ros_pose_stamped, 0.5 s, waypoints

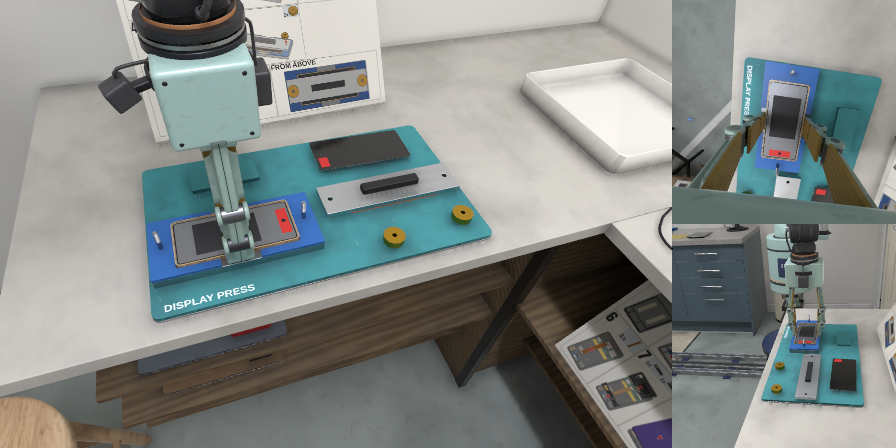R 984 194 47, 1 0 -100, 0 100 0, 73. Base. Camera 969 -193 461, 25 62 -74, 94 -33 5
pose: {position: {x: 0.9837, y: 0.1944, z: 0.0474}, orientation: {x: 0.000, y: 1.000, z: 0.000, w: 0.003}}
gripper: {position: 0.0732}
base: {forward: 0.0000, left: 0.0000, turn_left: 0.000}

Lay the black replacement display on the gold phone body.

pose: {position: {x: 0.9835, y: 0.1942, z: 0.0475}, orientation: {x: 0.004, y: 1.000, z: 0.000, w: 0.004}}
gripper: {position: 0.0865}
base: {forward: 0.0000, left: 0.0007, turn_left: 0.000}
